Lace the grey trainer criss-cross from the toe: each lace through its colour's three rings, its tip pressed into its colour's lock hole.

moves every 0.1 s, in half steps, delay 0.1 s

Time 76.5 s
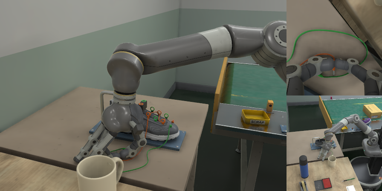C522 R485612406491600496410490457000t500489657i530613667m500509660r470609669e588532423

R500500500i500492505
R501488502498502501500
R503472505498506501500i500493504r500499501
R508452511496510505500i500493504r500497502
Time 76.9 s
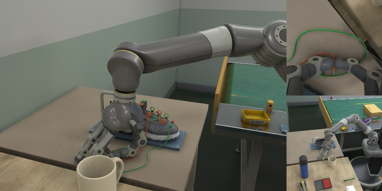C522 R485609407491599495410490459000t500489657i530605672m500509660r470609669e589531423

R513438515493514507500r500498501
R519422521490520507500
R523412523487524509500
R526410526484526511500i500498501
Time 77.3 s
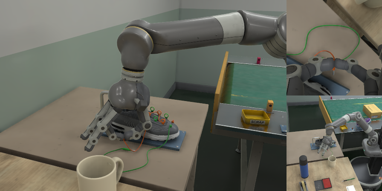C522 R489593411483598490406481473000t500489657i530600675m500509660r470603674e599524424

R528414529482528513500
R528432529479530512500e567474516
R529450528474530516500e574476522
R529470531468532517500e580472510
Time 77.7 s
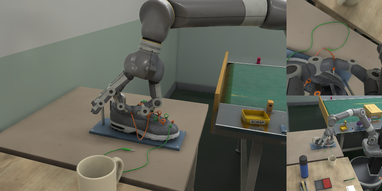C522 R495577417470593481405469499000t500489657i530598675m500509660r470602674e614517427

R531484530465532520500e581468494
R528494529460530520500e577474495
R526498533458530520500e572490513
R520500532455528519500e567506533
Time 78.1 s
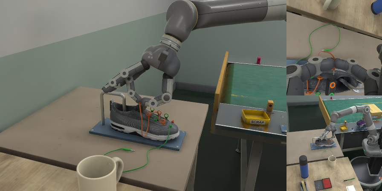C522 R500574423450579465414459531000t500489657i530598675m500509660r470602674e631512427

R516498530455526519500e562518550
R508494529453522520500e555530561
R502494528453520520500e548544572
R498494526450516520500e543558580
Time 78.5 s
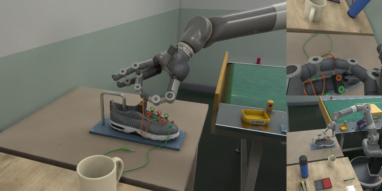C522 R502573429432556453428464559000t500489657i530598675m500509660r470602674e643518439

R497494524449514518500e540572585
R496494525449512518500e535584588
R496494525449510518500e531592586
R497496524451506517500e522598577
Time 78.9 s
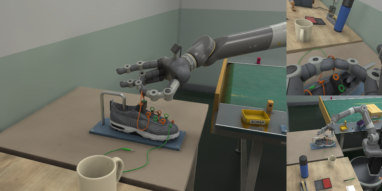C522 R501571434422526444439481577000t500489657i530598675m500509660r470602674e651534457

R497500519454504515500
R496506515462504512500
R498510511472502509500
R499512506485500506500
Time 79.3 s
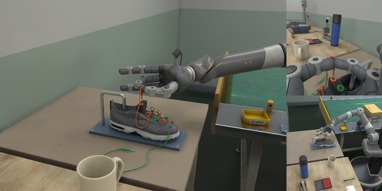C522 R500571438419502442442498581000t500489657i530598675m500509660r470602674e653553468

R500512503
R500506500498500501500
R500502500
hold
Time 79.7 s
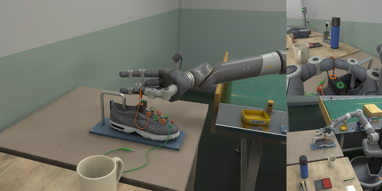C522 R500572438419500441441500581000t500489657i530598675m500509660r470602674e653556470

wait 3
R499502498
R499506498502498499500
R500510500
R500510500
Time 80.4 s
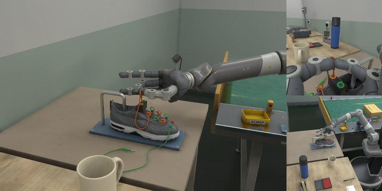C522 R500573438419500441441500581000t500489657i530598675m500509660r470602674e652556470

R500508500
R500508500
R500508500
hold
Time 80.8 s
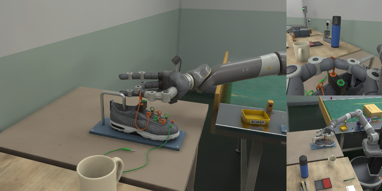C522 R500575438420500441441500580000t500489657i530598675m500509660r470602674e652557470

hold
hold
R501508502
R501512502
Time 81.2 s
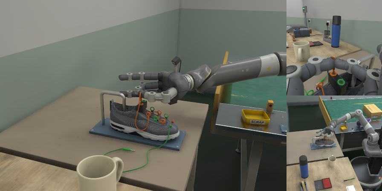C522 R500575438420500441441500580000t500489657i530598675m500509660r470602674e652557470

R501516502
R500520503
R500520503
R500524503
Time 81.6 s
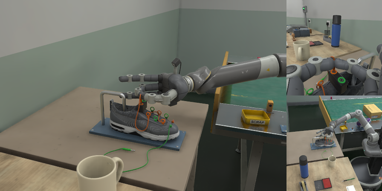C522 R500577438420500441441500580000t500489658i530598675m500509660r470602674e652559471

R500526503
R500526503
R501516502
R498512501
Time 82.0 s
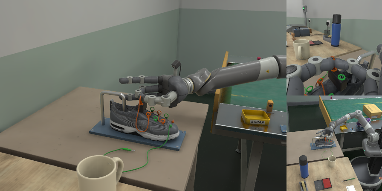C522 R500578438420500441441499580000t500489658i530598675m500509660r470602674e652560472

R498510501
hold
hold
hold
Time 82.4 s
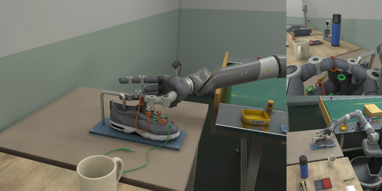C522 R500578438420500441441500580000t500489658i530598675m500509660r470602674e652560471

hold
R501508502t500509494m500484490r500503498
R501506502t500499500m500499500r500501500
Rt500498500m500501500
R501504502t500497500m500503500
Rt500496500m500504500
R500496500t500494500i500509495m500508500r500508495
